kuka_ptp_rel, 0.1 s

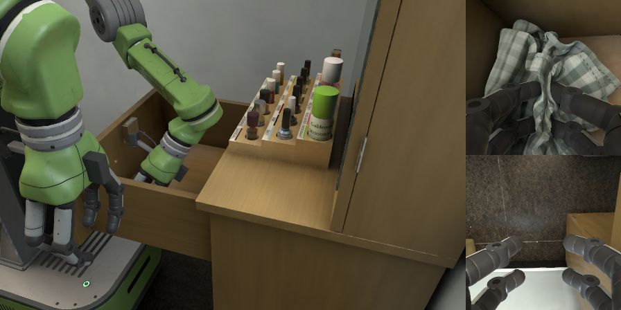R joints 24 -13 61 66 117 151 4, 453 -361 211, 0 0 -100, 0 100 0, 37, tips 19 -27 147, 18 27 147, -18 26 147, -18 -27 146. L joints -30 12 25 38 67 -107 -31, 360 -123 25, -44 -38 -81, -10 92 -38, 2, tips 19 9 144, 18 -9 144, -18 -11 142, -18 7 141. Torso joints 621. Base. Camera 725 -612 564, -24 78 -57, 95 31 1

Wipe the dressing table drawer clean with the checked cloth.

R: PTP_REL {A1 -0.07, A2 0.11, A3 -0.07, A4 -0.07, A5 -0.01, A6 -0.03, A7 0.08}
R: GRIP(37.5)
L: PTP_REL {A1 0.35, A2 -0.72, A3 1.55, A4 -0.63, A5 -1.96, A6 -3.66, A7 2.84}
L: GRIP(0.0)
